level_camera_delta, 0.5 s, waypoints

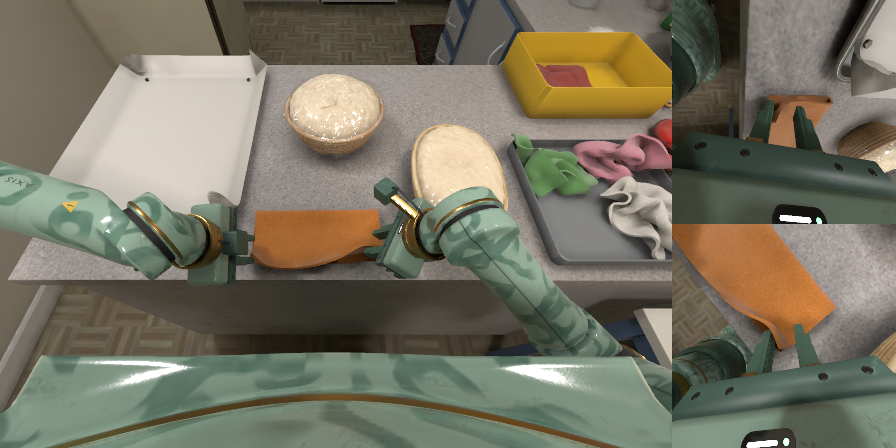R 71 458 223, -38 86 33, 45 -14 88, 28. L -158 459 212, 19 92 35, -3 -35 94, 28. Base. Head 0 60. Camera 498, 0 87 50, 100 0 0

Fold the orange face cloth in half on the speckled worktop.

R505448508470522499503 L485447508471493497503 B500500500
